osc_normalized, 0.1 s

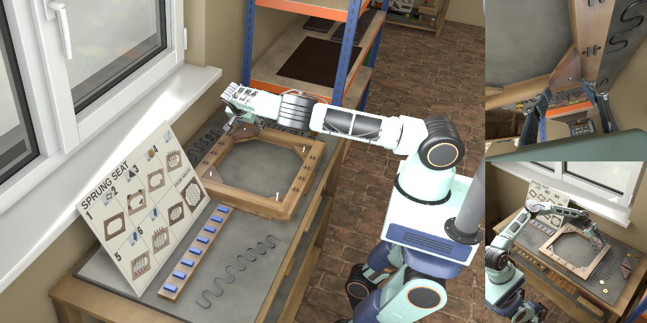R 642 -311 81, 0 -65 -76, 100 -1 1, 73. Base. Camera 138 1141 1070, 27 -75 -60, -93 -38 5

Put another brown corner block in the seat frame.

[0.000, 0.000, -0.022, 0.000, 0.000, 0.000, 0.08, 0.000, 0.000, 0.000]
